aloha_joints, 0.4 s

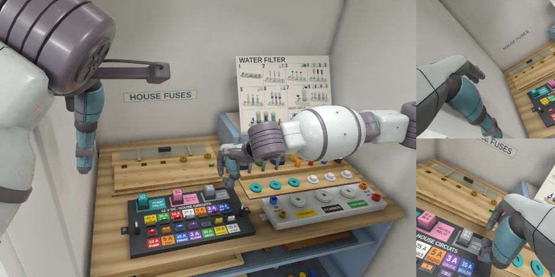R joints 107 37 -92 115 41 -80 97, 717 -20 80, 5 14 -99, 98 -20 2, 9, tips 24 37 133, 26 78 135, 9 55 92. L joints 79 72 -14 134 68 -95 38, 574 359 411, 25 9 -96, -97 9 -24, 119, tips 22 14 152, 30 -130 154, 6 -130 154. Torso joints 454. Base. Camera 132 362 650, 75 -41 -52, -44 -90 7
[1.370, 1.251, -0.241, 2.337, 1.183, -1.654, 0.666, 1.00, 0.022, 0.014, 0.152, 0.030, -0.130, 0.154, 0.006, -0.130, 0.154, 1.860, 0.649, -1.609, 2.009, 0.717, -1.400, 1.700, 0.07, 0.024, 0.037, 0.133, 0.026, 0.078, 0.135, 0.009, 0.055, 0.092, 0.454, 0.000, 0.000, 0.000]

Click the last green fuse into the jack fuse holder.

[1.372, 1.251, -0.241, 2.336, 1.184, -1.656, 0.666, 1.00, 0.022, 0.014, 0.152, 0.030, -0.130, 0.154, 0.006, -0.130, 0.154, 1.867, 0.626, -1.605, 1.779, 0.749, -1.236, 1.544, 0.07, 0.024, 0.037, 0.133, 0.026, 0.078, 0.135, 0.009, 0.055, 0.092, 0.453, 0.000, 0.000, 0.000]
